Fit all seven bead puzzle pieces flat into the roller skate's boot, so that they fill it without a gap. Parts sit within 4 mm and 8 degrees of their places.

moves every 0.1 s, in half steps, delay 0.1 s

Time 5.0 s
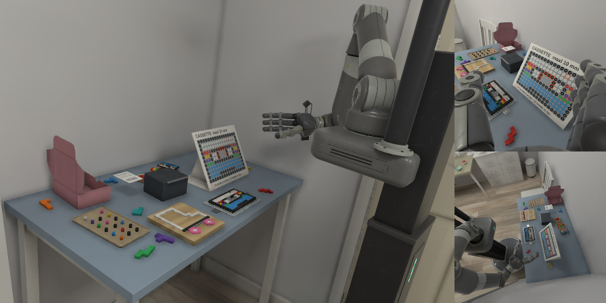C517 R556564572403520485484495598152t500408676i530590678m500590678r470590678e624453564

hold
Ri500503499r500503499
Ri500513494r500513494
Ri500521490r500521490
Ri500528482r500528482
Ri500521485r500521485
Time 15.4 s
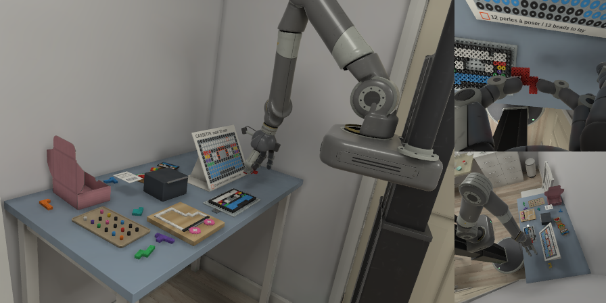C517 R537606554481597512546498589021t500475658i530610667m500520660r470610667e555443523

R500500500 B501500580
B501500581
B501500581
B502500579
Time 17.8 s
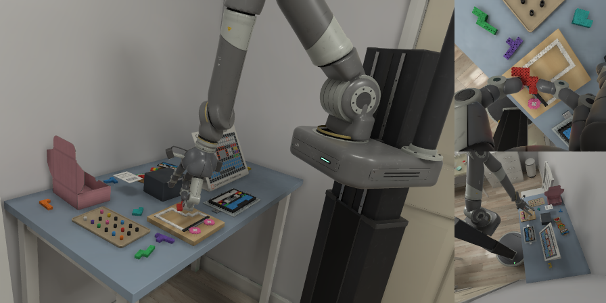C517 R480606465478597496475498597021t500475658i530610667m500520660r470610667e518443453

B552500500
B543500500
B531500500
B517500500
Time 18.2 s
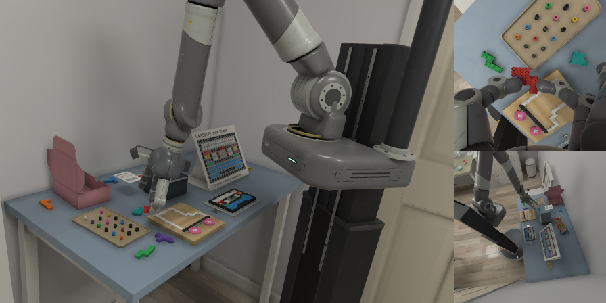C517 R460607458478597496475498597021t500475658i530610667m500520660r470610667e496443445

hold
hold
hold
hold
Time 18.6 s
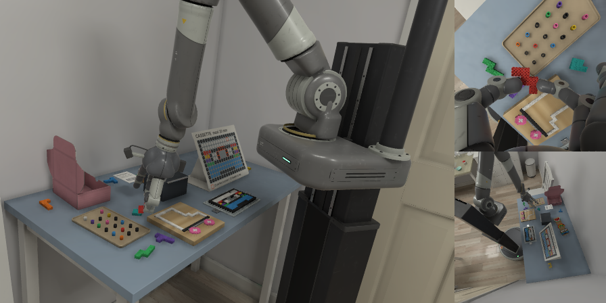C517 R458606457478597496475498597021t500475658i530610667m500520660r470610667e492443443

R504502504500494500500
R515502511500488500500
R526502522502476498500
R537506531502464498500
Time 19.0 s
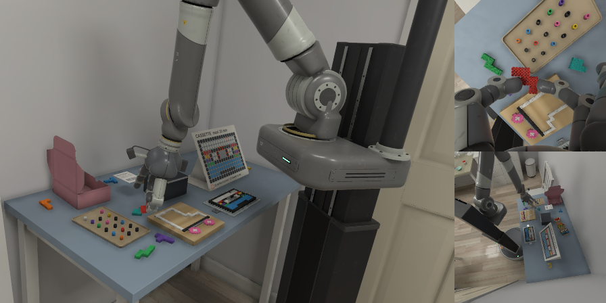C517 R460607459478597495468498595021t500475658i530610667m500520660r470610667e492444443

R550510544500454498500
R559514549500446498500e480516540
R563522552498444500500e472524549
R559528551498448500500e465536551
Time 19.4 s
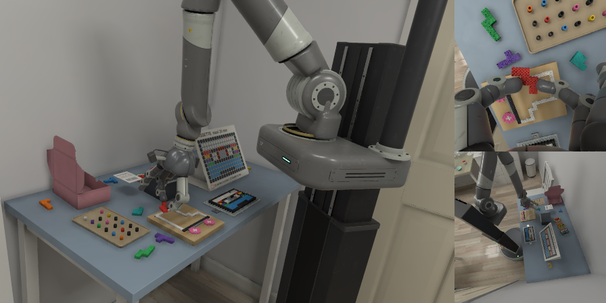C517 R471609468482598488435498576021t500475658i530610667m500520660r470610667e489446449

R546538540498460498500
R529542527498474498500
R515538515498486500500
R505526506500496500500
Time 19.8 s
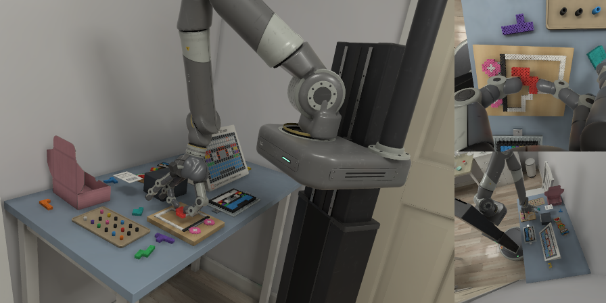C517 R480618476487597482417499556021t500475658i530610667m500520660r470610667e481455458

R500512502
R500502500
hold
hold
R500502500
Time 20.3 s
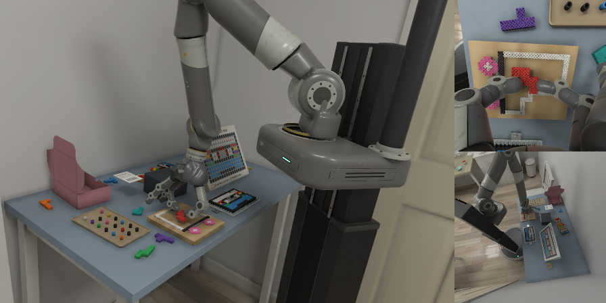C517 R480620476487597482417499555021t500475658i530610667m500520660r470610667e478459459

R502504500
R502504500
R500504500
R500506500
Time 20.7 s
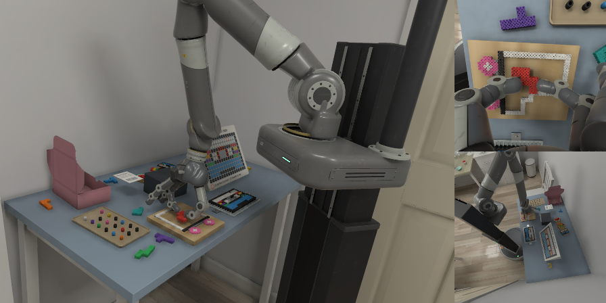C517 R480621476487598482417499555021t500475658i530610667m500520660r470610667e477460459

R500506500
R500506500
R500506500
R500506500
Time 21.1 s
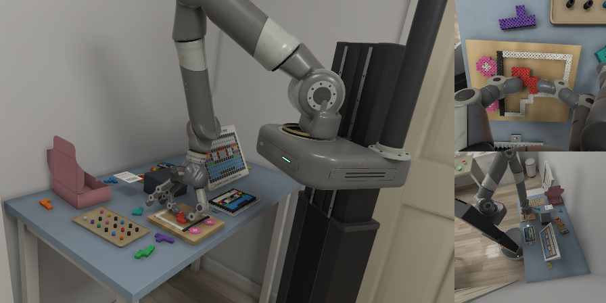C517 R480622476487598482417499555021t500475658i530610667m500520660r470610667e476461459

R500506500
hold
hold
hold
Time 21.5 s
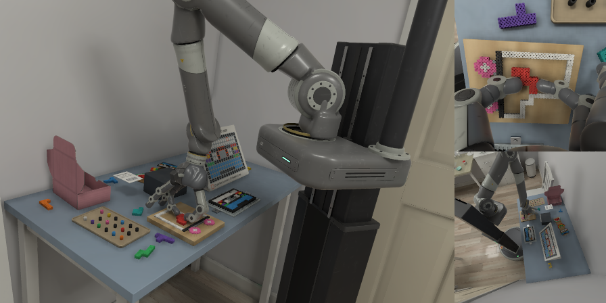C517 R480623476487598482417499555021t500475658i530610667m500520660r470610667e475462459

Rt500501499m500498499
Rt500500499m500499500
Rt500498500m500502500
Rt500497500m500503500
Ri500501499m500504500r500501499
Rt500499500i500507495r500507495
